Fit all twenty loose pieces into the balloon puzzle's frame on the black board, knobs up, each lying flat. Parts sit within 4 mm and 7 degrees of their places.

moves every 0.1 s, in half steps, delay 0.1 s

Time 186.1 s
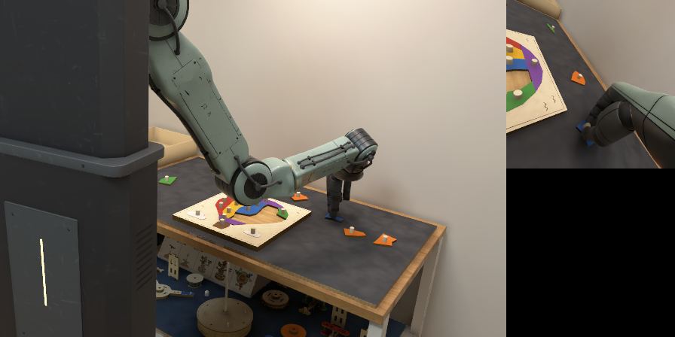C519 R568636571500600500500500600000t520542649i521571650m508553589r487548579e502589493

R500484500t500507498i501493498m500500497r500500497
R500474500m500500496r500500496
R500468500
R500470500500498500500t501506498m500500496r500500497
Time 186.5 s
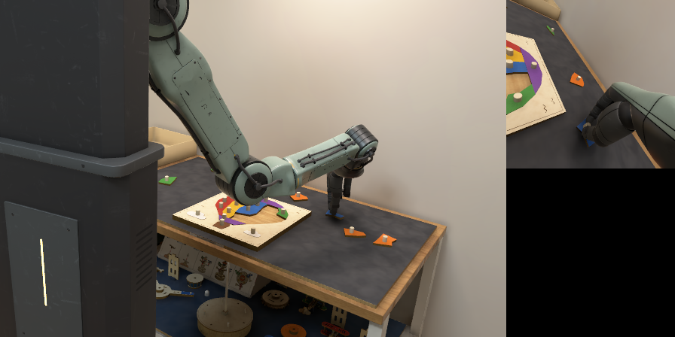C519 R568632571500600500500500600000t519544649i521570650m508553586r487548576e503588493

R500482500m500500496r500500497
R500492500r500500497
Rm500500496r500500497
hold
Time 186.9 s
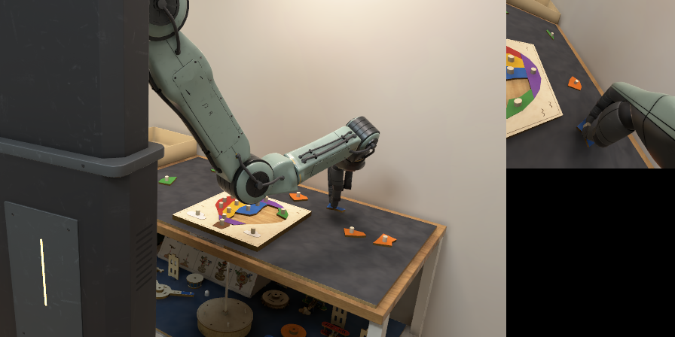C519 R568628571500600500499500600000t519544648i521570650m508553582r487548573e503588494

Rm500500497r500501498
hold
hold
R496496500500504500500m500501499r499502499
